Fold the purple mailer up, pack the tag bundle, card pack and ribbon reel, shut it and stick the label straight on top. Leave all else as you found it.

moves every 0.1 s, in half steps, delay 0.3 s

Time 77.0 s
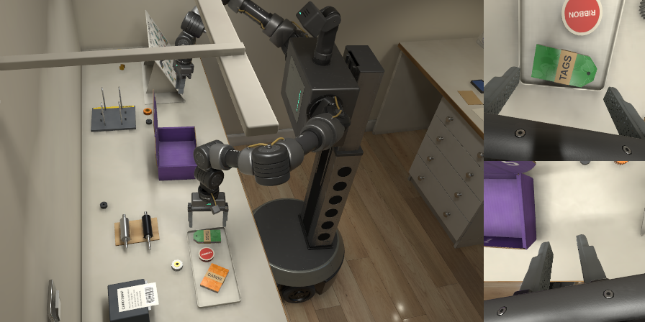C544 R456786649488598487462507592030e495700709 L496822497501599486400500491104e538724477

L501522502e504530492
hold
hold
L500500500500500500497
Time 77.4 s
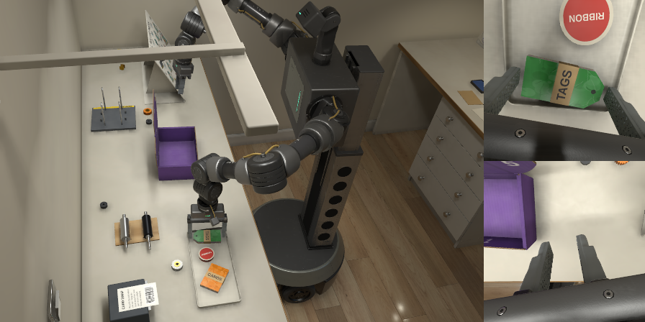C544 R456786649488598487462507592030e495700709 L496831496502599486401500490104e537732477

hold
hold
L500500500500500500497
hold
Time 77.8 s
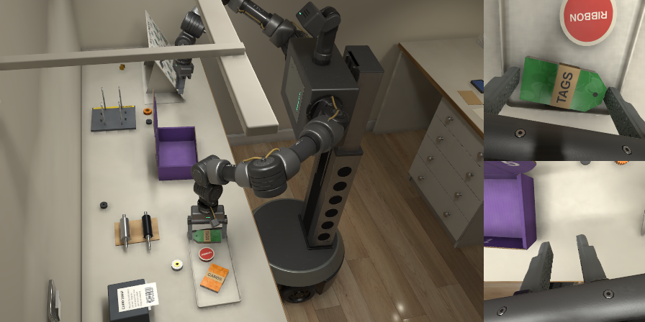C544 R456786649488598487462507592030e495700709 L496832496502599486401500490104e537732476

L500500500500500500497
hold
L500500500500500500497
hold
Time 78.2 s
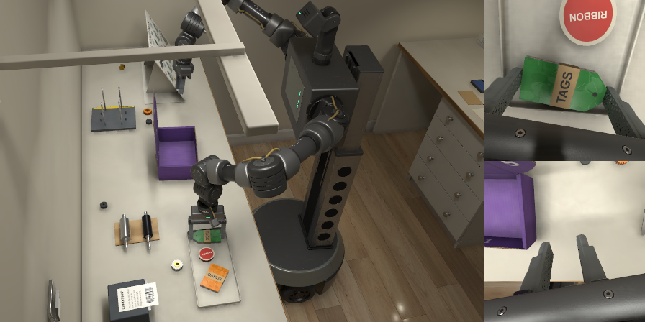C544 R456786649488598487462507592030e495700709 L496832496502599486401500490096e537732476

L500500500500500500497
L500500500500500500497
L500500500500500500497
L502500499500500500497
hold
L500500500500500500497
hold
L500474500
L500432500
L499394503
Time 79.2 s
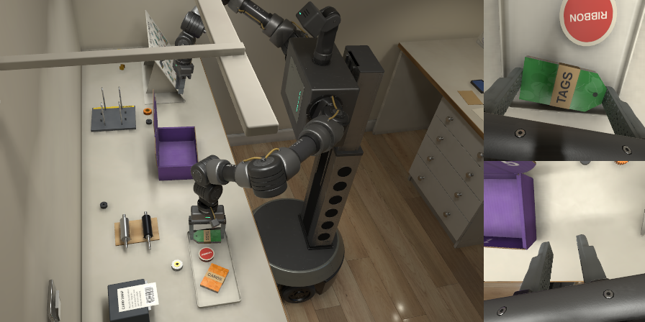C544 R456786649488598487462507592030e495700709 L496832496502599486401500490095e537732476

L502384506500502500500e520424503
L493398528502510499500e505418519
L479428563504524499500e481436535
L466462598504538499500e456462548
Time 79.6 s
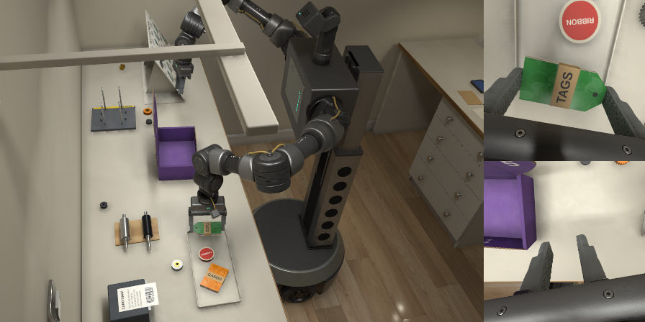C544 R456786649488598487462507592030e495700709 L496814496501599486400500490095e541721476

L460486615504546500500e441482558
L458496622506548500500e435488567
L459498624506548498500
L464498626504548499500
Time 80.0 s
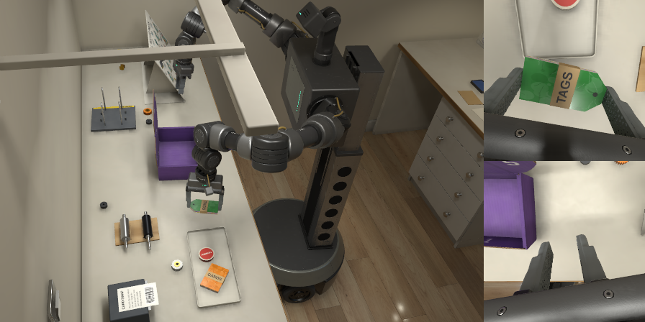C544 R456786649488598487462507592030e495700709 L490804513498599488401500514095e534712485

L467494630502550499500
L471494628499548498500e442488596
L473498627499548498500e446488603
L471502630500550500500
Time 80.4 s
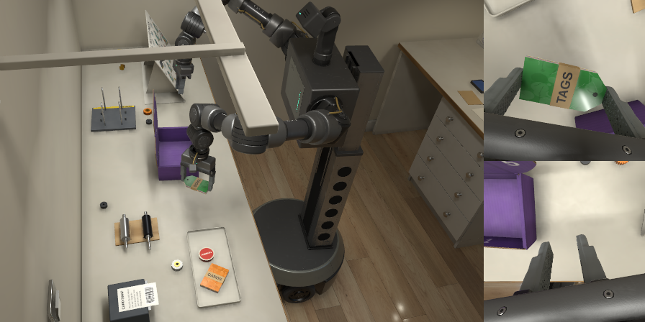C544 R456786649488598487462507592030e495700709 L482804539496600492412500547095e521710501

L467504625501550502500
L461504625501552504500
L456504623502552506500
L452502622502552506500
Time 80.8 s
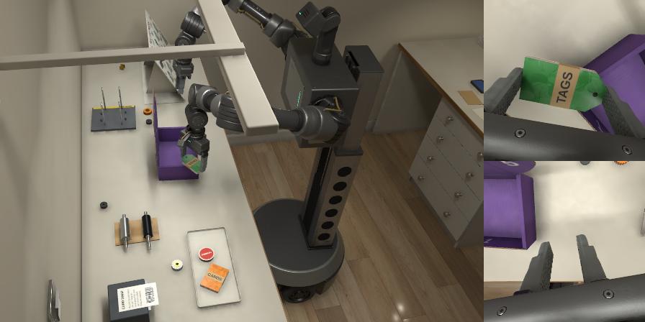C544 R456786649488598487462507592030e495700709 L476804565494600493433501574095e510709523

L446500618500550506500
L446510607498546505500
L450528591498540505500
L463554563497528503500
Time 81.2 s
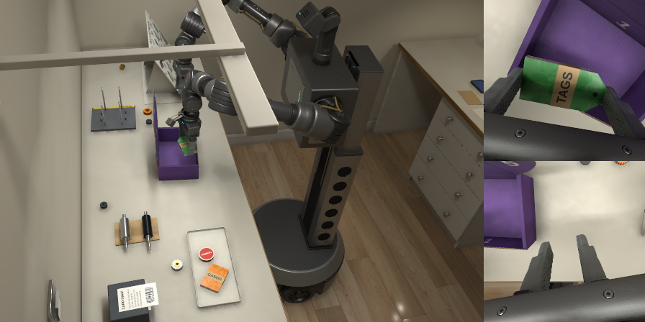C544 R456786649488598487462507592030e495700709 L467805590489599497464499593095e505711545

L480578527499514503500
L494592502
L500594494
L500578496
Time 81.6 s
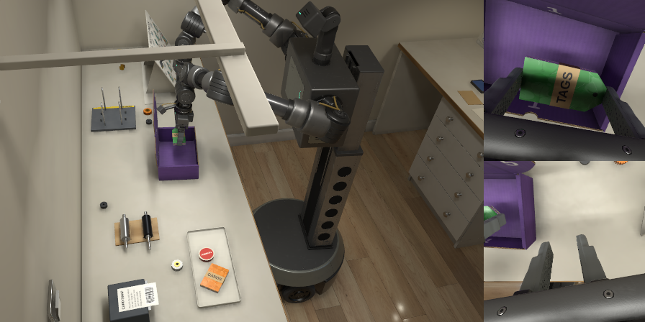C544 R456786649488598487462507592030e495700709 L459814605487599497485501599095e503720562

L499554498
L500530500
hold
L499502498
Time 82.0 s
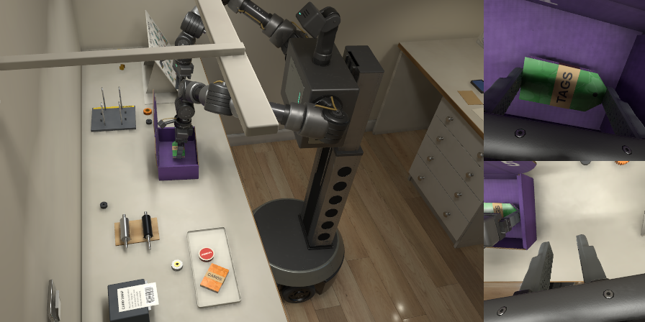C544 R456786649488598487462507592030e495700709 L459830604487599498485500599095e501732562

hold
hold
hold
hold
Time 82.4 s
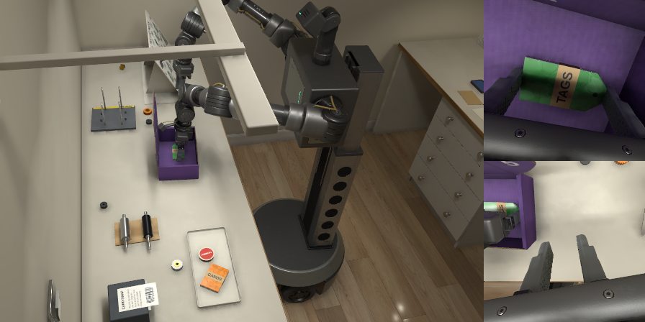C544 R456786649488598487462507592030e495700709 L459832604486599498485500599095e501733563

L503498501
hold
L502498499
L502498499
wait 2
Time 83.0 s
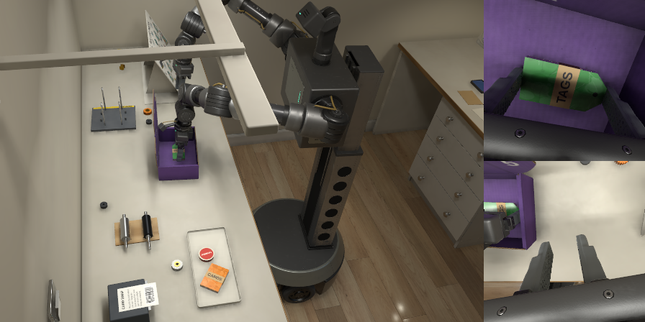C544 R456786649488598487462507592030e495700709 L459832604486599498485500599095e501733562

L500500500500500500509
hold
hold
hold
hold
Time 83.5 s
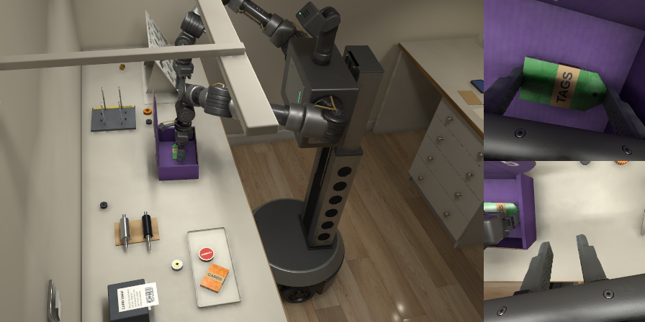C544 R456786649488598487462507592030e495700709 L459832604486599498485500599104e501733562

hold
L500454500
L502408499
L500382496e514410486
L508390486500498500472
L515412454498490501500
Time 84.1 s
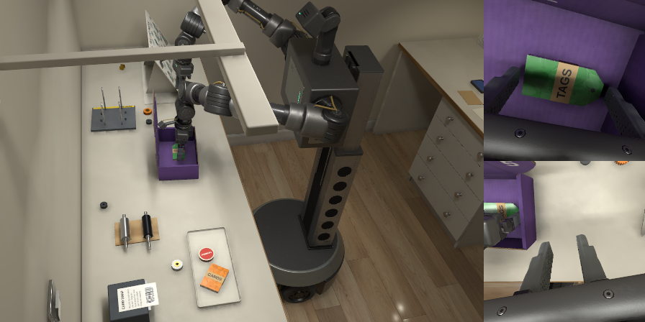C544 R456786649488598487462507592030e495700709 L459823604486599498485500599104e502726561

L527442417498482501500
L536470389499476503500
L541490376499474503500
L543500373499474503500e523484389
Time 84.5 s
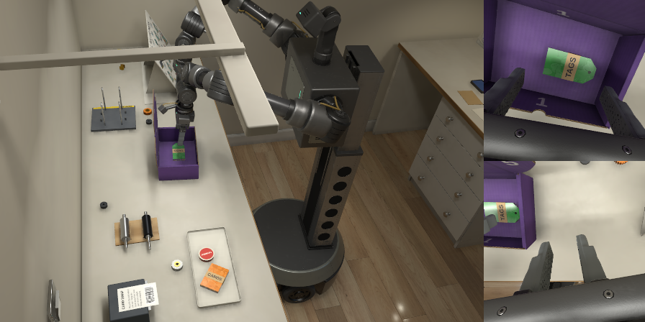C544 R456786649488598487462507592030e495700709 L462805596486599496479501598079e505712551

L543500373496474501500
L543500375496474501500
L544500377496474501500
L543502375497472503500
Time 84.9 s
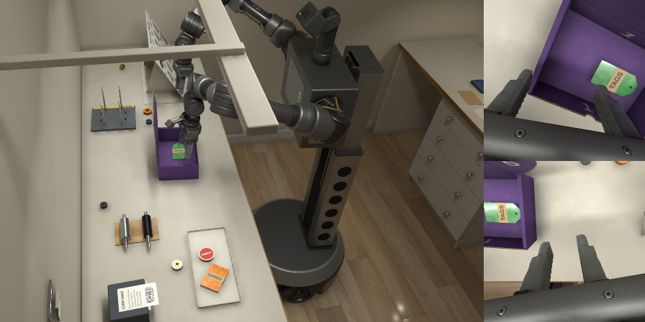C544 R456786649488598487462507592030e495700709 L471804570484598492461501592076e509708528

L545502373497472503500e551496402
L545500373498474501500e558498404
L542498378498474501500e562502409
L543500375497474503500e568504413
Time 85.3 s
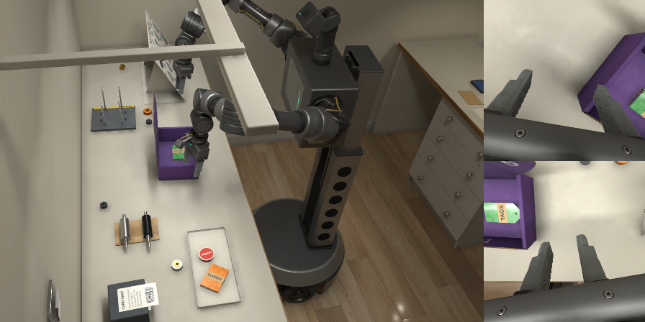C544 R456786649488598487462507592030e495700709 L479804544484598487444502583076e518708507

L543502375497474503500
L543500375496474501500
L543500375496474501500
L543500375497474503500e582514433
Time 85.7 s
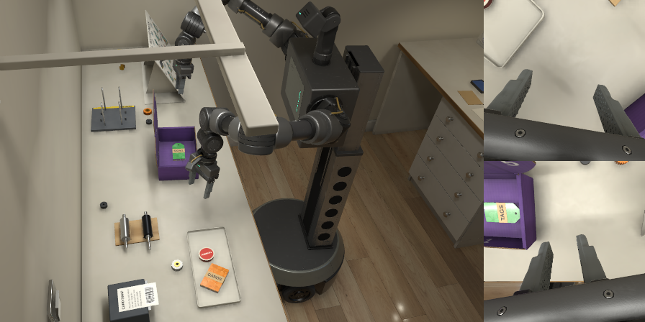C544 R456786649488598487462507592030e495700709 L488804519485597483430501571076e532709488

L543500375497472503500
L543498375497472503500
L543500375497474503500
L543504373497474503500e580526457
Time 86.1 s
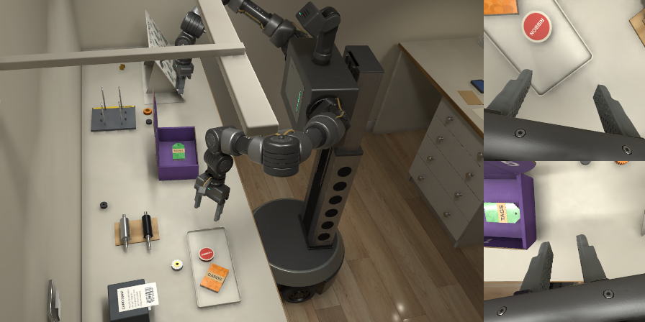C544 R456786649488598487462507592030e495700709 L497804493487597479418501557076e549712474

L538514379496476501500
L523538395496482501500
L510560417498488501500e519550482
L501548451498494501500e507540489
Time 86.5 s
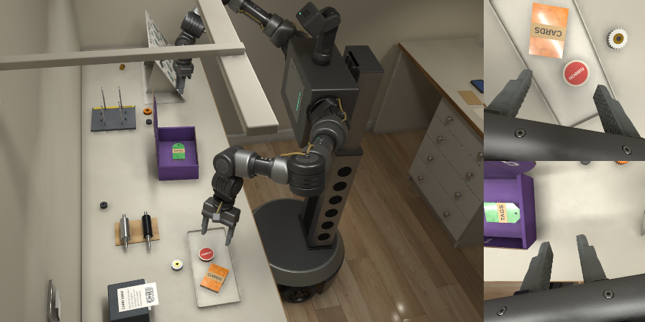C544 R456786649488598487462507592030e495700709 L505805468489596476409500541076e565718464

hold
hold
hold
hold
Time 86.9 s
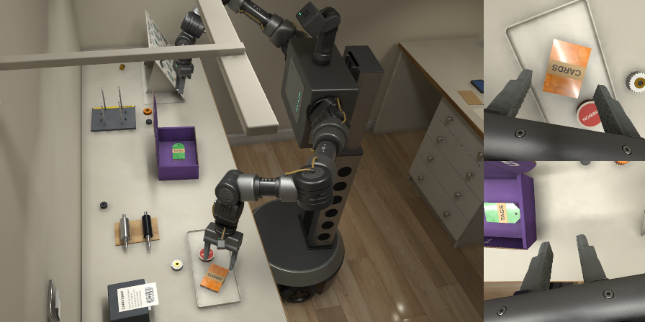C544 R456786649488598488462507592030e495700709 L507814456490596475407500536076e568725462

hold
hold
L497502499
hold
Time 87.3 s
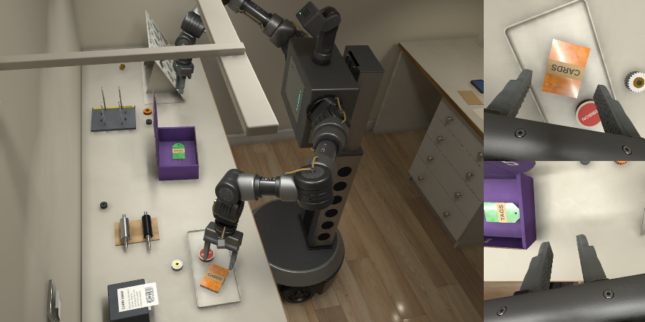C544 R456786649488598487462507592030e495700709 L507813457490596474407500536076e568725462

L498500501
hold
hold
hold
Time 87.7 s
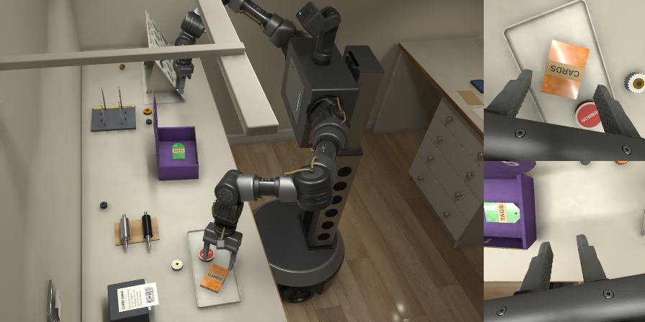C544 R456786649488598487462507592030e495700709 L506814457490596474407500536076e568725462

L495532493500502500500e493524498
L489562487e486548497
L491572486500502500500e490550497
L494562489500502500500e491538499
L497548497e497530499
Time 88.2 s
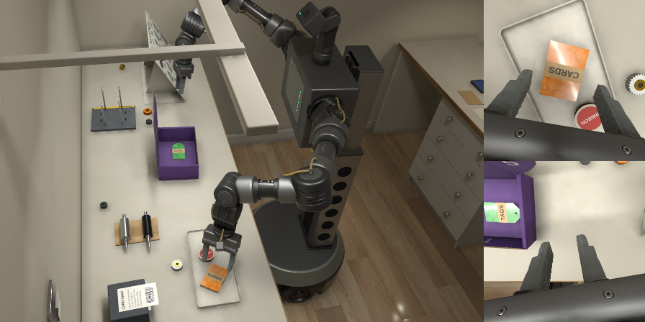C544 R456786649488598487462507592030e495700709 L505820455490596474407500537076e566729462

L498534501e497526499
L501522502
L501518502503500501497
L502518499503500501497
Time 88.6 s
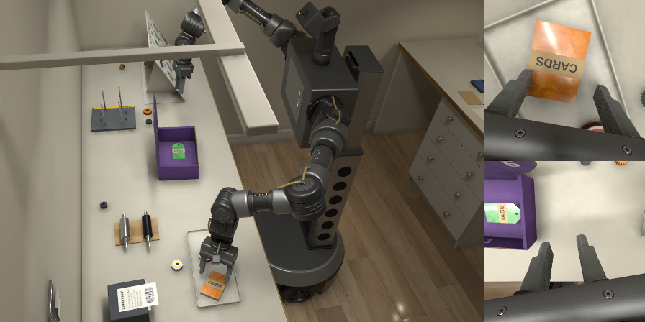C544 R456786649488598487462507592030e495700709 L504829454490596474407501538077e564736462

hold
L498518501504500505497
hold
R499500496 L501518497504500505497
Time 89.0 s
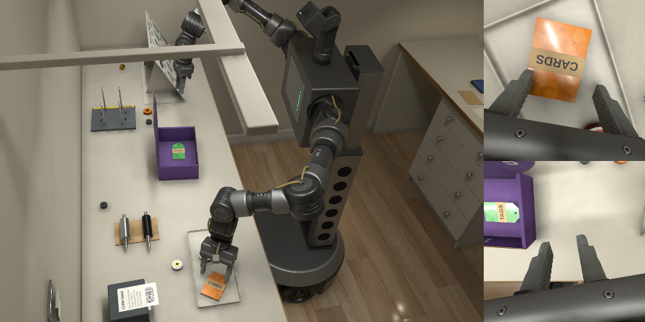C544 R456786649488598487462507592030e495700709 L505829454491596473407503538074e563736462

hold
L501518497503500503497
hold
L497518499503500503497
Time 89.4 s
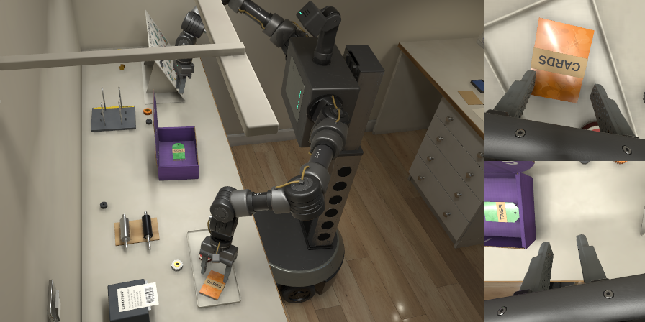C544 R456786649488598487462507592030e495700709 L504829455491596473408502538068e564737462

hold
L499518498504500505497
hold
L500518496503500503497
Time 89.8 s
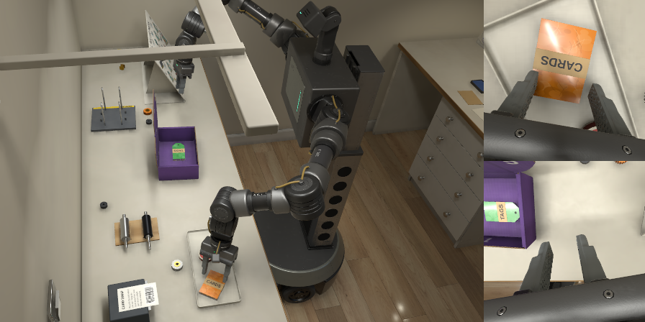C544 R456786649488598487462507592030e495700709 L504829455491596473408502538063e563737462

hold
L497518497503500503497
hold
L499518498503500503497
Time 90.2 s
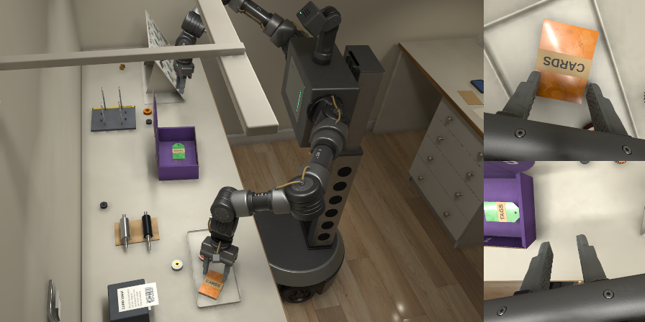C544 R457786649488598487462507592030e495700709 L505829455491596473408502538057e564737462

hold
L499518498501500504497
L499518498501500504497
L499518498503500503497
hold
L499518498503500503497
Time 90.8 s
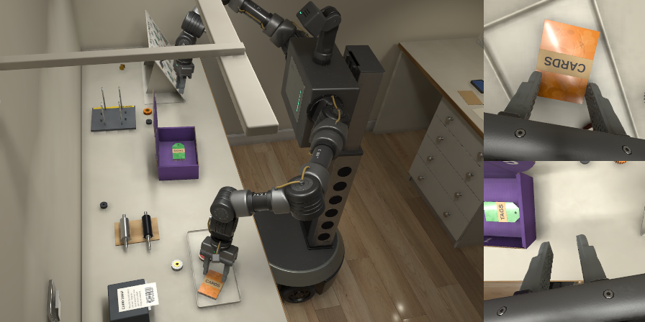C544 R456786649488598487462507592030e495700709 L505829455491596473408502538055e564737462

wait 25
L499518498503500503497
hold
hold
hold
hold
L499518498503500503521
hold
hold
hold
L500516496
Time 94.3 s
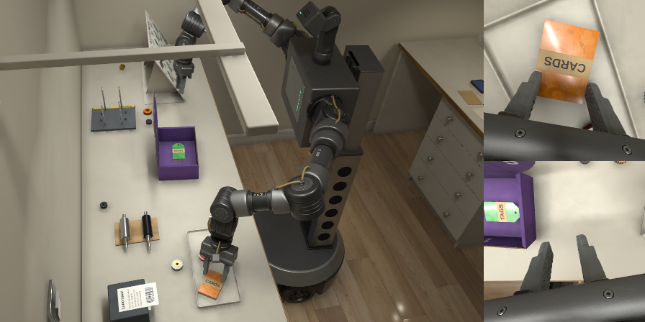C544 R456786649488598487462507592030e495700709 L504829455491596473408502538065e563737462

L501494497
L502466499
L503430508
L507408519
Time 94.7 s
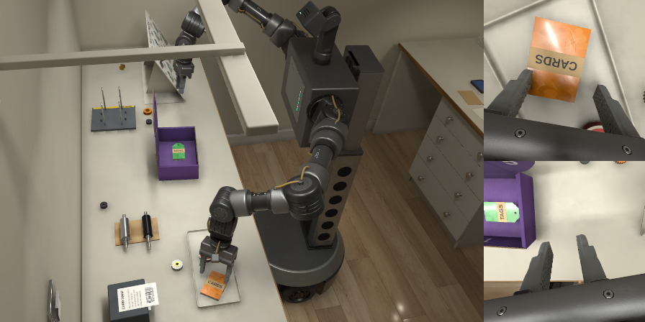C544 R456786649488598487462507592030e495700709 L504829455491596474408502538076e564736462

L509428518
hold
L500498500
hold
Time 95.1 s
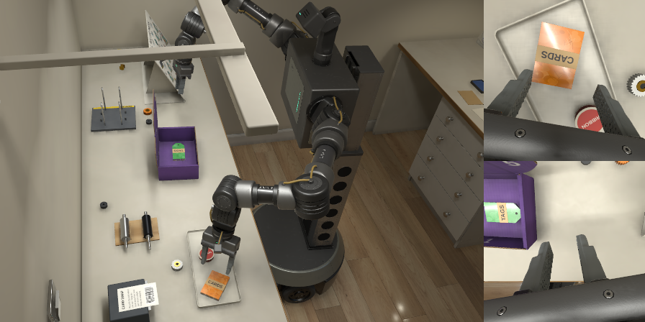C544 R456786649488598487462507592030e495700709 L506814457489596474408500538076e568732461

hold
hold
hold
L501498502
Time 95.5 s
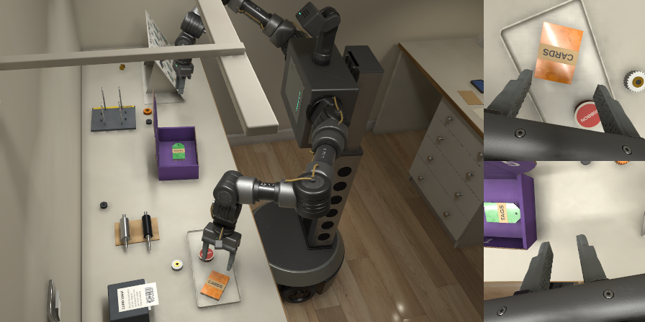C544 R456786649488598488462507592030e495700709 L505814457490596474408500538076e568731461

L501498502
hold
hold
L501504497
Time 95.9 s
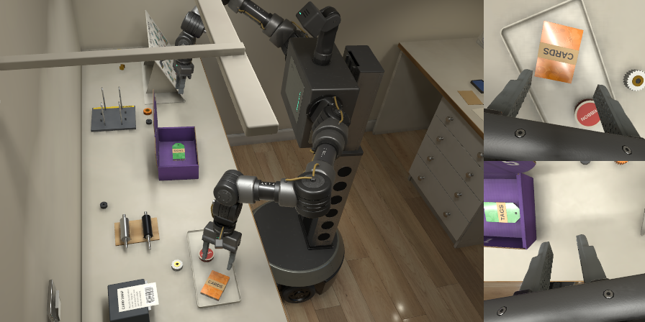C544 R456786649488598487462507592030e495700709 L506814457490596474408500538076e568731461

L499528475
L499554451
L500566449
L499564462e494522500
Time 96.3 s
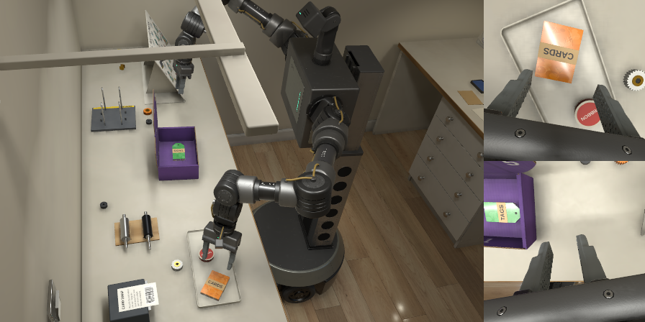C544 R456786649488598487462507592030e495700709 L505815456490596474408500538076e568732461

L499554481e490516502
L500542496e496512501
L500526500e498510501
Le500506500
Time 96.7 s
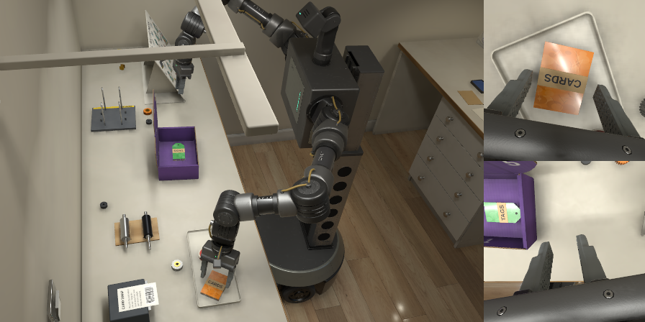C544 R456786649488598487462507592030e495699709 L505828448490596475408501538076e567737461

hold
L500498500501500502497
hold
L501500502500500500497
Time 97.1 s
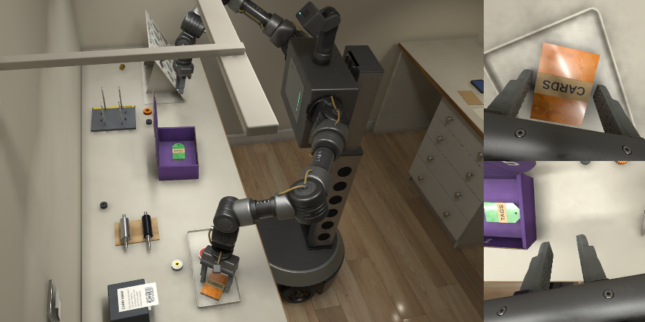C544 R456786649488598487462507592030e495700709 L505831447490596474408500538076e567738461

L501500502500500500497
L500500500500500500497
L500500500500500500497
L500500500500500500497
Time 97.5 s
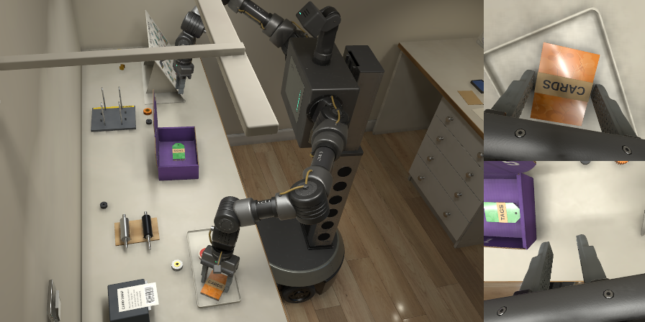C544 R456786649488598487462507592030e495700709 L505831448489596475408500538070e567738461

L500500500500500500497
L500500500500500500497
L500500500500500500497
L501500502500500500497
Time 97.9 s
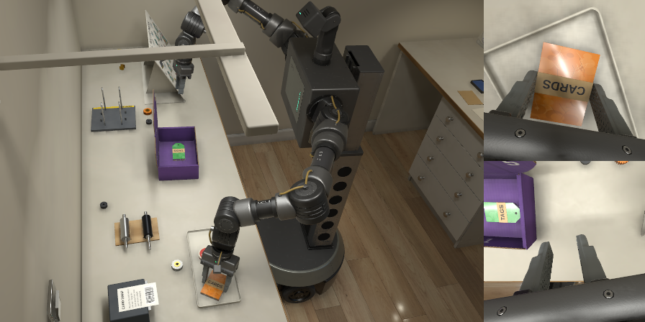C544 R456786649488598487462507592030e495700709 L505831448489596475408500538064e567738461

L503500501500500500497
L502500499500500500497
L500500500500500500497
L500500500500500500497
hold
L500500500500500500497
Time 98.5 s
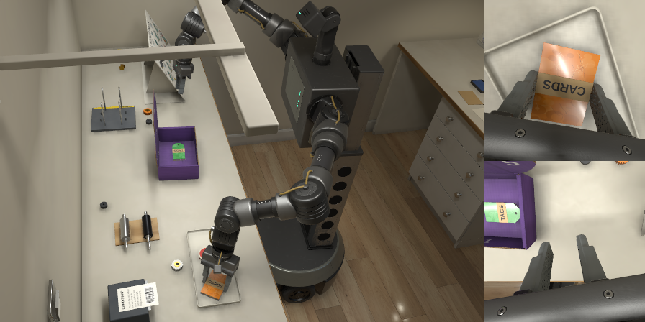C544 R456786649488598487462507592030e495700709 L505831448489596475408500538063e567738461

hold
hold
hold
L499500498
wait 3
L500456500
L498408501
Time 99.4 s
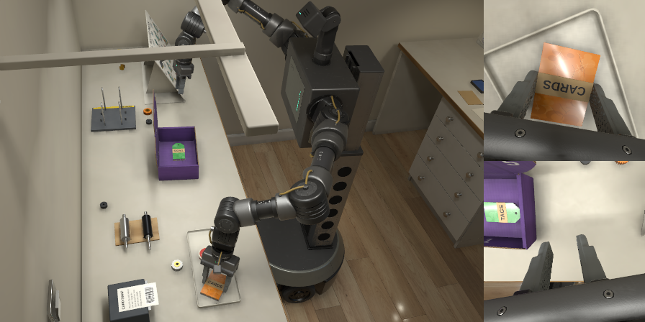C544 R456786649488598487462507592030e495700709 L505831447489596475408500538063e567738461

L496378506
L491382516501504502500e513452501
L465410545503516509500
L439446578506526515500
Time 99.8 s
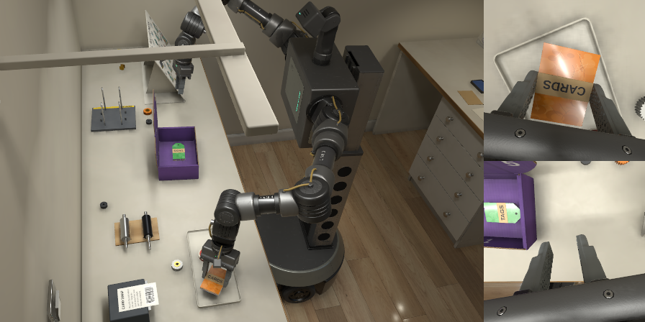C544 R456786649488598487462507592030e495700709 L505817448489596475408499538063e570733460

L426476604507534519500
L424492618509536518500
L435498624510534515500
L445500629510532511500e455492517
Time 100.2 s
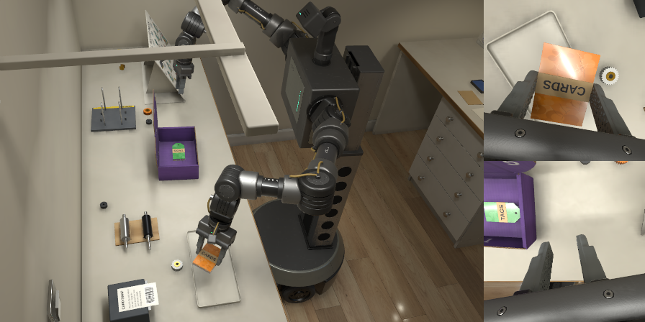C544 R456786649488598487462507592030e495700709 L495804461476595480415490552063e568728461

L458500635510530505500e446486522
L470500637508528499500e435482531
L480500637506526493500e427484538
L489500636502524489500e414480551
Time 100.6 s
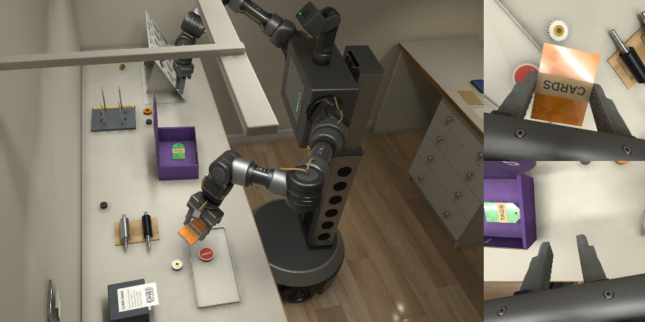C544 R456786649488598487462507592030e495700709 L483804487466594493430480569063e559727465

L492498635499522485500e408474562
L495498636496524484500e401474577
L492498633495526487500e405476584
L487500633494526489500e410478591
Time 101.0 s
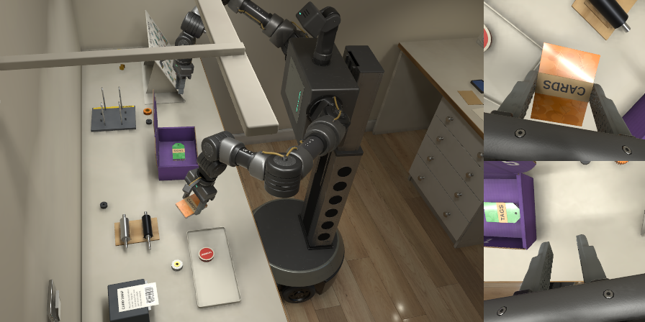C544 R456786649488598488462507592030e495700709 L480804515472596500442483579063e542722475

L483500632495528493500
L480500631494528496500
L480500631494526496500e431476613
L478498630494524496500e440468625
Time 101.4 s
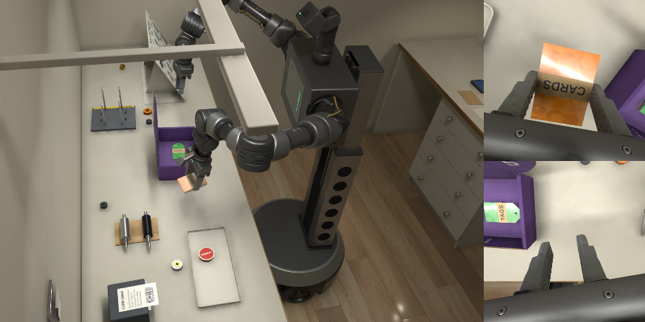C544 R456786649488598487462507592030e495700709 L478804542480598500456491590063e523718493

L469498629495522498500e447476628
L462498629494520500500
L454498624493516505500
L446500620493514509500
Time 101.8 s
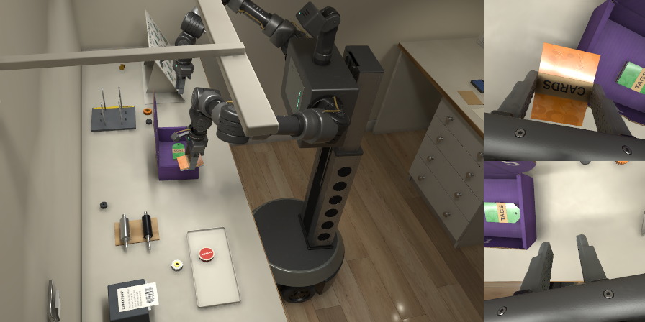C544 R456786649488598487462507592030e495700709 L473804569483599499473496596063e510714519

L438502615494510513500
L439512606495508515500
L456546572498504511500
L476580532500502506500
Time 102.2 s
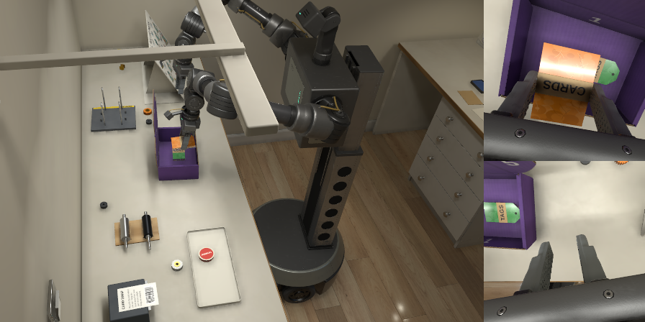C544 R456786649488598487462507592030e495700709 L463804594478598496483500598063e504715546

L491598503501500504500
L496592495
L500570496
L500542500
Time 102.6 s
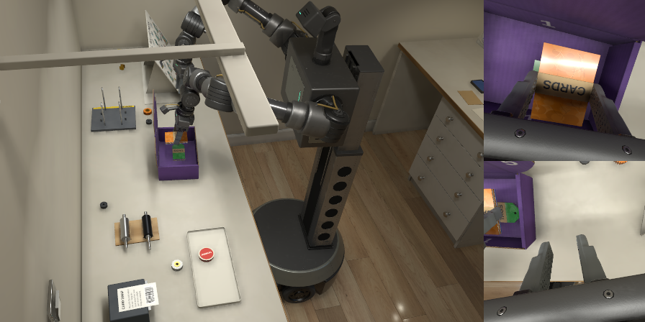C544 R456786649488598487462507592030e495700709 L456818604473596496485500599063e501726558

L502520499
hold
hold
hold
